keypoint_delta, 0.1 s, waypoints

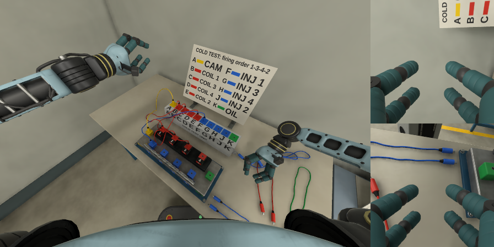R 276 535 149, -53 68 -50, -79 -20 58, 30, tips 19 -23 131, 19 23 131, -19 23 131, -19 -23 131. L -152 190 465, 49 11 86, -14 99 -5, 30, tips 19 23 131, 19 -24 131, -19 -24 131, -19 23 131. Base. Head -2 52. Camera 1459, 0 79 61, 100 0 0

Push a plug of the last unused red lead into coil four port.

R514524476522486475509491473t500500500i500500500m500500500r500500500 L500500500500504500502496500t500501500i500500500m500500500r500500500 B500500500 E504500
